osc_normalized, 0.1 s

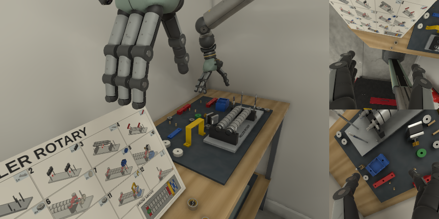R 556 -440 135, -25 3 -97, 57 81 -13, 116, tips 0 -68 146, 23 102 129, 0 66 147, -23 102 129. L 398 258 393, 0 0 -100, 0 -100 0, 126, tips 0 76 145, 23 -74 147, 0 -74 147, -23 -74 147. Base. Camera 227 489 473, 52 -74 -43, -83 -55 -6

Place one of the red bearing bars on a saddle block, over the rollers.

[0.063, -0.091, -0.076, 0.019, -0.097, 0.190, -0.89, 0.000, 0.000, 0.000, 0.000, 0.000, 0.000, 0.000, 0.000, 0.000, 0.000, 0.000, 0.000, 0.000, 0.000, 0.000, 0.000, 0.000, 0.000, -1.00, 0.000, 0.000, 0.000, 0.000, 0.000, 0.000, 0.000, 0.000, 0.000, 0.000, 0.000, 0.000, 0.000, 0.000, 0.000]
